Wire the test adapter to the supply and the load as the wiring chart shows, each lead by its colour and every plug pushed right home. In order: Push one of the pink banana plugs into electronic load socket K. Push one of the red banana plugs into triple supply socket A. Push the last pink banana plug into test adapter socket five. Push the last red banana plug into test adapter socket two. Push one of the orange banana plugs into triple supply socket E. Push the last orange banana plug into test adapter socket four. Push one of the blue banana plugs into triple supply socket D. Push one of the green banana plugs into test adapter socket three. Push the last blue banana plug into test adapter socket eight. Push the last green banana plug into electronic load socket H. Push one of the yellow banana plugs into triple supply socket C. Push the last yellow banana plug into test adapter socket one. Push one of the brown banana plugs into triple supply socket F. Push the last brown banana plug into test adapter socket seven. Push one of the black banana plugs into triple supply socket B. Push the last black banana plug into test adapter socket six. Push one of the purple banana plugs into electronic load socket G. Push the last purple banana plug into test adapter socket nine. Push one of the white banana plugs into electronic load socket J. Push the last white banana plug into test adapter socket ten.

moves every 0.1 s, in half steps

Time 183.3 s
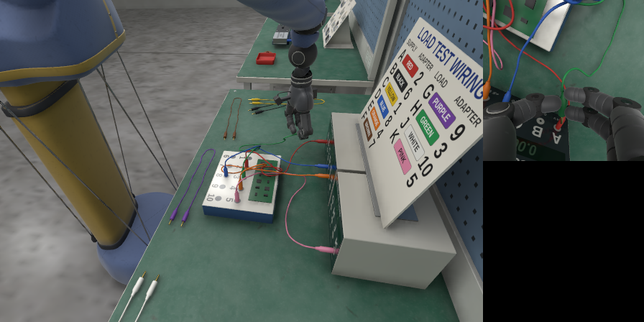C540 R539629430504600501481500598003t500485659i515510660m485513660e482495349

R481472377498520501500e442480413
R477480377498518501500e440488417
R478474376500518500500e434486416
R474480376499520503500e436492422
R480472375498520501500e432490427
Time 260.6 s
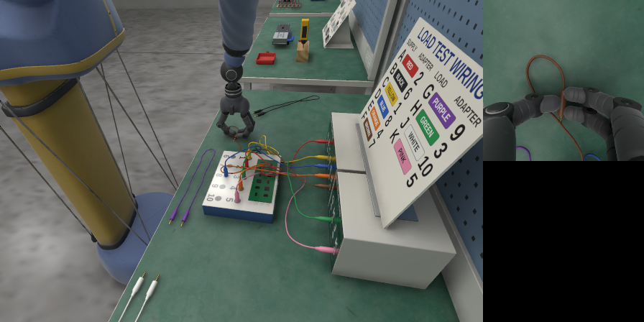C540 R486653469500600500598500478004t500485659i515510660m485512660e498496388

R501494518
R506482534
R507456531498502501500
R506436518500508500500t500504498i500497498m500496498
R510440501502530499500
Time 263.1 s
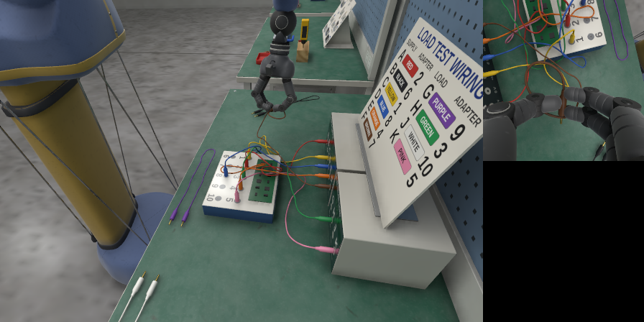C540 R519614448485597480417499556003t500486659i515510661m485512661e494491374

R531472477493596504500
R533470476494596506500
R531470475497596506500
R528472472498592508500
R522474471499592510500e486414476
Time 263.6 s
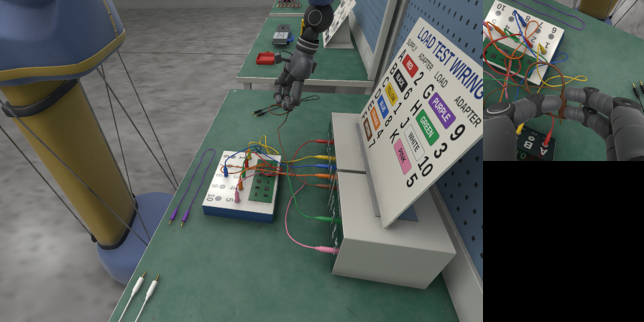C540 R527607441467594498492500600003t500486659i515510661m485512661e491490366

R519472473503592512500e478426459
R519464468505598516500
R508472463510596517500
R504474463513594518500
R499474463517588518500e415562374
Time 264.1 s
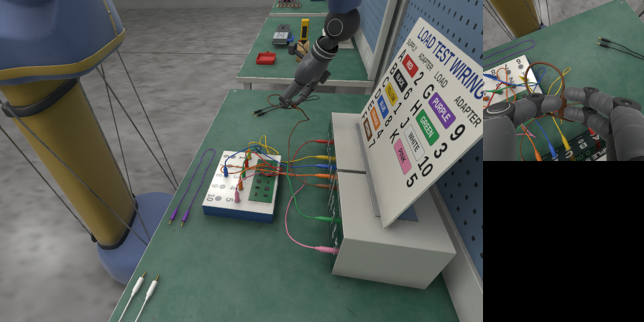C540 R531600433467588534572500569003t500486659i515510661m485512661e478488343

R493476469522580515500e402562372
R489478474523574512500e390562379
R486480476526568508500
R486480476525566504500
R486484476526566501500
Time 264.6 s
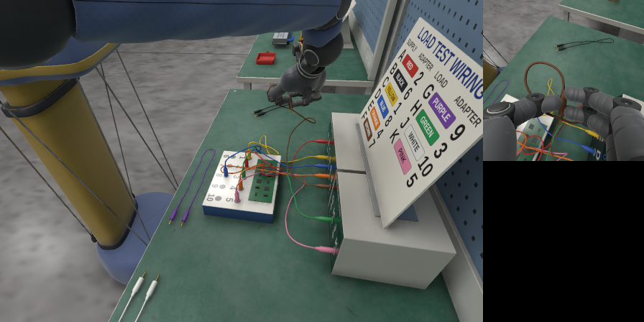C540 R530594426494576565600500510003t500486659i515510661m485512661e449503312

R484480477527566498500
R484480477527568496500e358534419
R482480478527572491500e353524426
R480478477529578486500e354520437
R480476477528580481500e369516451
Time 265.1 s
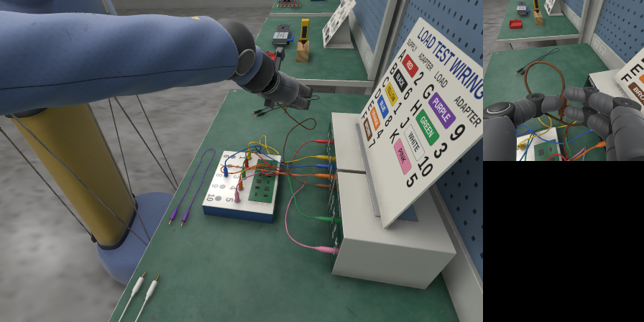C540 R527589419545558568584499445003t500486659i515510661m485512661e413512292

R479476480526580478500e397516467
R481478483522576478500
R481486488516562479500
R480496493509548481500
R479498496506542483500
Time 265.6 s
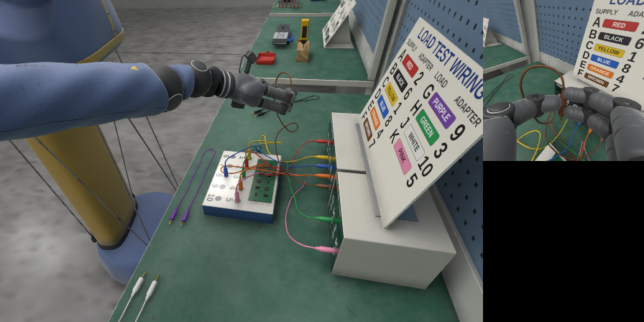C540 R524585413584539537541500409003t500486659i515510661m485512661e398519288

R477496497506542483500
R471502498504538484500
R461514500504534486500
R457522502501530486500e517610545
R455524503501528486500
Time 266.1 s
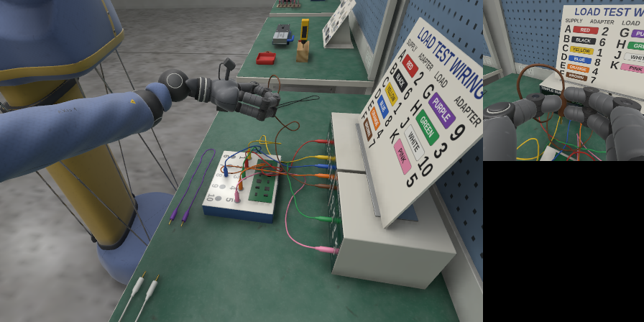C540 R516587411595527512513500401002t500486659i515510661m485512661e401540295

R455524503501528486500
R457524502500526488500
R460524503497522490500
R464520505498516492500
R467520508499514494500
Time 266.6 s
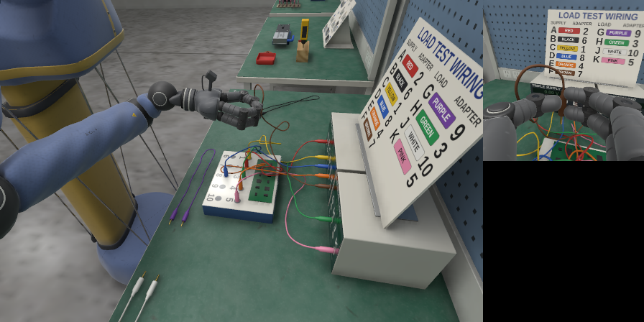C540 R507593410598519496496501400002t500486659i515510661m485512661e400566309

R467520508499512494500e470568541
R467520508497512495500e447576540
R465518507497512495500e430578543
R466518506499512494500e424572544
R464522505499512491500e417570548
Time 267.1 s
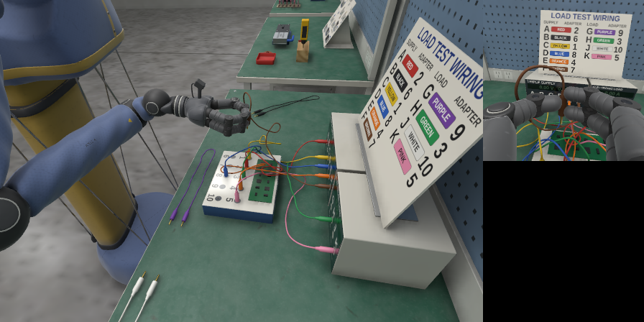C540 R499598411598514486486500401003t500486659i515510661m485512661e386585320

R459524505498514492500e411570554
R456526505498514492500e410568560
R456526505498514492500e413558558
R455528503498516492500e417552560
R458538504498514492500e412546563
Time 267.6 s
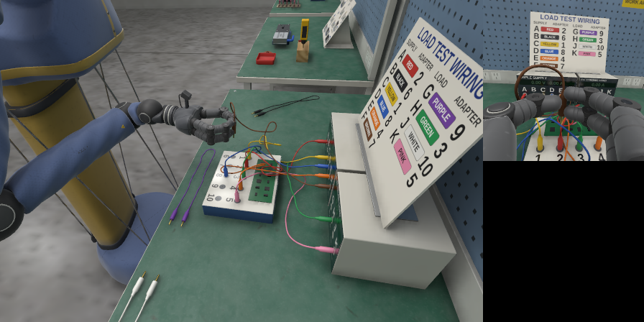C540 R487606411596508473473500404003t500486659i515510661m485512661e363603336

R462564506498512492500e394544572
R468576505498510492500e394536572
R480568502e417522553
R494548501499502498500e450510529
R498522501e478502510
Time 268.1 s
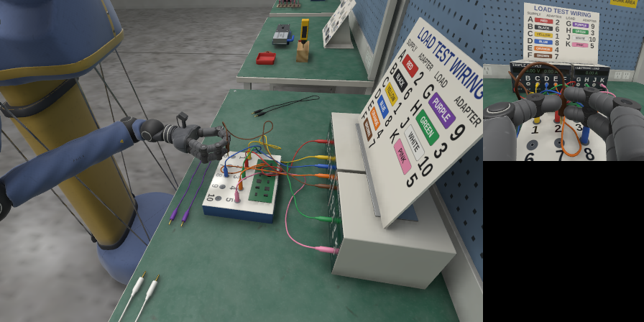C540 R482622411594503467467500405003t500486659i515510661m485512661e340611353

R499504503
hold
hold
hold
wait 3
R488516495499500498500e471496503
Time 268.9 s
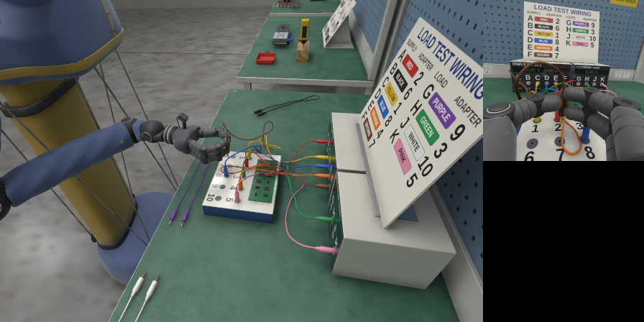C540 R482623411595504468468500405003t500486659i515510661m485512661e339611353

R480534489498500497500e446494511
R481540491497498495500e441498518
R489536497e452502526
R499522510e476508526
R505506520e497510523
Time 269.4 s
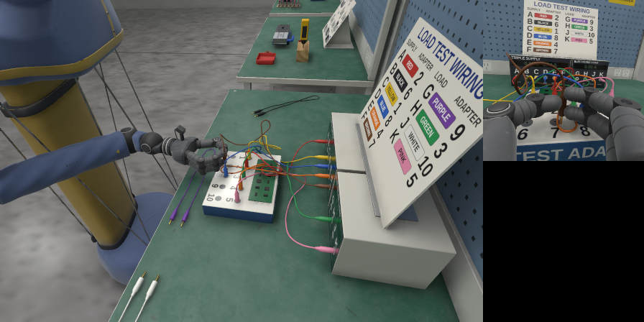C540 R479631410595501468468499405003t500486659i515510661m485512661e328612359

R509500527e508512521
R510498529e510512522
R509496527e509510520
R506494522e509508516
R503482505e505500497
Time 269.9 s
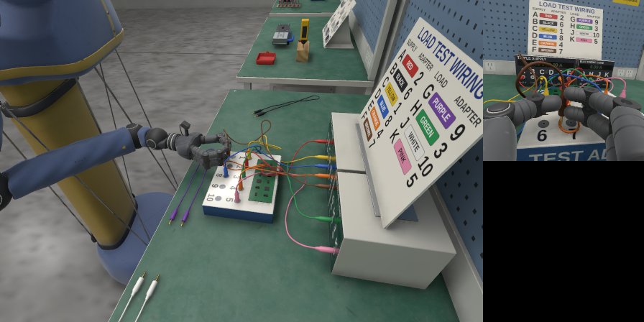C540 R482631416595501468468499405003t500486659i515510661m485512661e330616366

R501472486e500490479
R498464476e498484469
R496464477e499486470
R497476488e499490482
Re500496493
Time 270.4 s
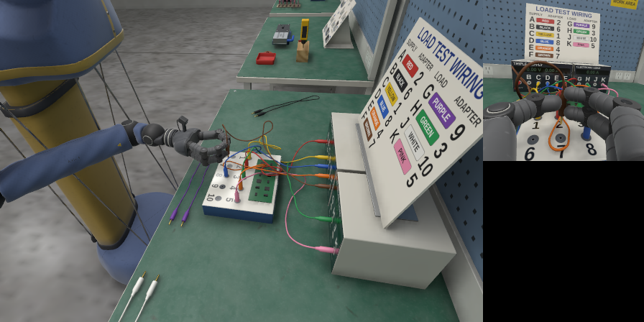C540 R482624412595501468468499405003t500486659i515510661m485512661e329613360

R499496503
hold
hold
R498498501
hold
R498498501
hold
R498498501
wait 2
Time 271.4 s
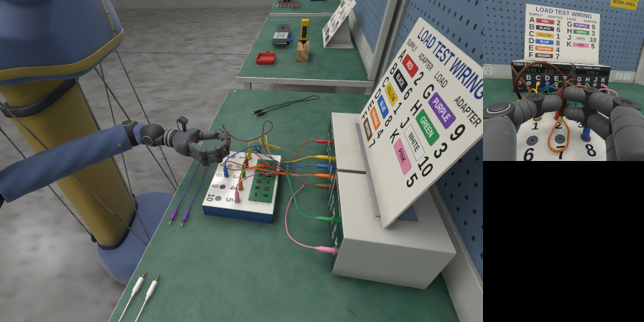C540 R482624411595501468468499405003t500486659i515510661m485512661e330613360

R498518501500502500500
R498534501
R499534503497502499500
R501524502
R502518499
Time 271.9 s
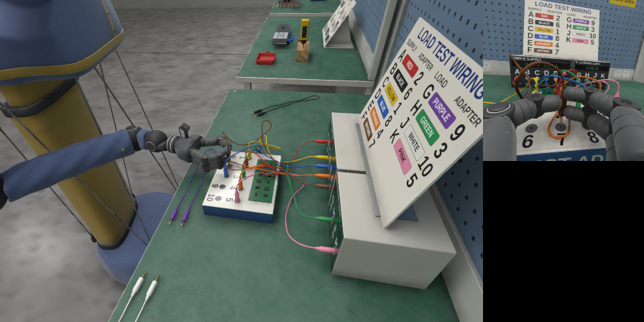C540 R482631411594500467467499406003t500486659i515510661m485512661e329614363

R502514499
hold
hold
hold
R498500501
